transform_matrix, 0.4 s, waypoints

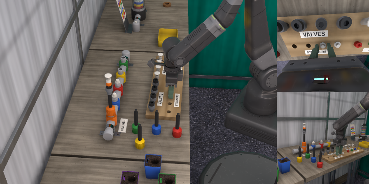R 390 220 36, 0 0 -100, 45 -89 0, 28. Base. Camera -189 1369 1063, 43 -66 -62, -84 -53 -1
matrix: 0.894 0.449 -0.002 0.390 0.449 -0.894 -0.004 0.220 -0.004 0.003 -1.000 0.036; gripper: 0.028
base: 0.000 0.000 0.000

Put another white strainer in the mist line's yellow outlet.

matrix: 0.897 0.442 -0.003 0.390 0.442 -0.897 -0.003 0.220 -0.004 0.002 -1.000 0.036; gripper: 0.008
